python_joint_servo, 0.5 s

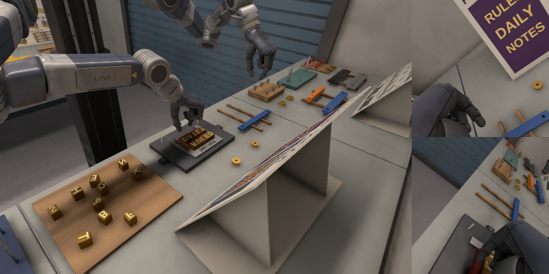R joints 24 75 -103 105 77 -44 -7, 340 67 912, 0 1 -100, 2 100 1, 16, tips 14 25 125, 15 68 125, 7 44 74, -10 40 66, -21 39 60. L joints 86 58 -69 123 56 -88 21, 410 325 1023, 0 0 -100, -100 1 0, 10, tips 15 -29 124, 15 -64 125, 6 -43 74, -10 -40 66, -21 -39 60. Torso joints 606. Base. Camera 771 -351 1305, -51 62 -59, 75 66 5
right.servo_j([0.427, 1.316, -1.796, 1.839, 1.337, -0.774, -0.118])
right.gripper.move(0.016)
right.move_thumb(0.014, 0.025, 0.125)
right.move_index(0.015, 0.068, 0.125)
right.move_middle(0.007, 0.044, 0.074)
right.move_ring(-0.010, 0.040, 0.066)
right.move_little(-0.021, 0.039, 0.060)
left.servo_j([1.507, 1.020, -1.204, 2.151, 0.984, -1.544, 0.359])
left.gripper.move(0.010)
left.move_thumb(0.015, -0.029, 0.124)
left.move_index(0.015, -0.064, 0.125)
left.move_middle(0.006, -0.043, 0.074)
left.move_ring(-0.010, -0.040, 0.066)
left.move_little(-0.021, -0.039, 0.060)
torso.move(0.606)
base.move(0.000, 0.000, 0.000)

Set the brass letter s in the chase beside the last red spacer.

right.servo_j([0.856, 1.335, -1.867, 2.130, 1.080, -0.807, 0.217])
right.gripper.move(0.015)
right.move_middle(0.007, 0.043, 0.074)
left.servo_j([1.507, 1.021, -1.203, 2.152, 0.985, -1.544, 0.359])
left.move_thumb(0.015, -0.028, 0.124)
left.move_middle(0.006, -0.043, 0.075)
left.move_ring(-0.010, -0.041, 0.065)
